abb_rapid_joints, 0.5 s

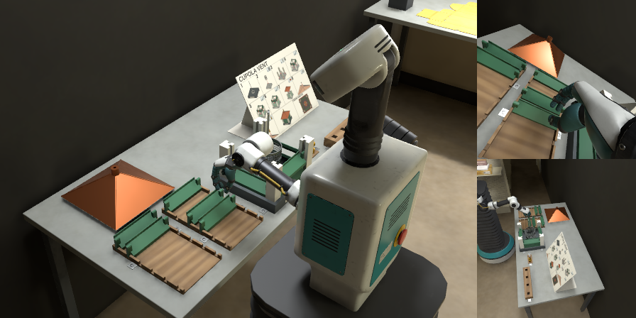R joints 17 11 87 14 -66 5, 547 -288 138, 3 11 -99, 100 -6 2, 14, tips 15 33 125, 24 62 126, 6 62 125, -10 40 66, -21 39 59. Torso joints 458. Base. Camera -323 750 1222, 50 -64 -58, -79 -62 1
MoveAbsJ [17.4,11.1,87.4,14.4,-66.3,4.7], vmax, fine, tool0;
g_MoveTo 14.2;
Set_thumb [15.2,32.6,124.8];
Set_index [24.1,61.9,125.6];
Set_middle [6.2,61.6,125.4];
Set_ring [-9.7,40.4,66.1];
Set_little [-21.5,39.0,59.3];
Set_torso [458.2];
Set_base [0.0,0.0,0.0];

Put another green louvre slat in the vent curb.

MoveAbsJ [19.6,-0.7,79.5,1.4,-61.1,9.3], vmax, fine, tool0;
g_MoveTo 14.4;
Set_thumb [15.3,32.6,124.8];
Set_index [24.1,61.8,125.6];
Set_middle [6.2,62.2,125.6];
Set_ring [-9.7,40.5,66.2];
Set_little [-21.3,39.0,59.4];
Set_base [0.0,0.1,0.0];
